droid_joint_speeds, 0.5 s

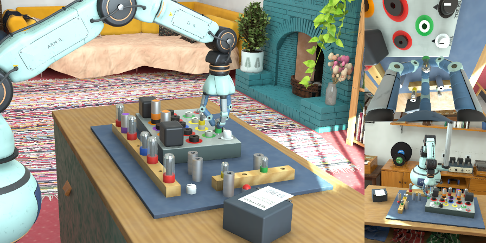R joints -7 51 59 -1 65 42, 645 73 128, 0 -1 -100, 82 -58 1, 14, tips 0 -13 146, 14 8 146, -13 8 146. Torso joints 311. Base. Camera -61 -1370 646, 36 88 -31, 93 -37 1

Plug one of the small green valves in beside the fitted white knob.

[-0.20, 0.12, -0.23, -0.02, 0.12, 0.20, 1.00, 0.000, 0.000, 0.000, 0.000, 0.000, 0.000, 0.000, 0.000, 0.000, 0.000, 0.000, 0.000, 0.000]
